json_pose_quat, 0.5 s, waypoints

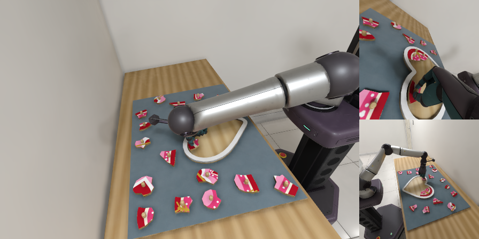R 591 44 49, -1 -3 -100, -46 -89 3, 1, tips 15 35 125, 16 57 126, 7 45 64, -10 43 57, -21 41 52. Base. Camera 673 514 561, -7 -76 -64, -98 18 -11
{"arm": {"position": [0.591, 0.044, 0.049], "rotation": [0.013, 0.971, -0.238, -0.002], "gripper": 0.001, "thumb": [0.015, 0.035, 0.125], "index": [0.016, 0.057, 0.126], "middle": [0.007, 0.045, 0.064], "ring": [-0.010, 0.043, 0.057], "little": [-0.021, 0.041, 0.052]}, "base": [0.000, 0.000, 0.000]}

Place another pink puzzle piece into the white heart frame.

{"arm": {"position": [0.593, 0.044, 0.040], "rotation": [0.013, 0.971, -0.239, -0.002], "gripper": 0.000, "thumb": [0.017, 0.044, 0.122], "index": [0.018, 0.047, 0.123], "ring": [-0.010, 0.042, 0.058], "little": [-0.021, 0.040, 0.053]}}
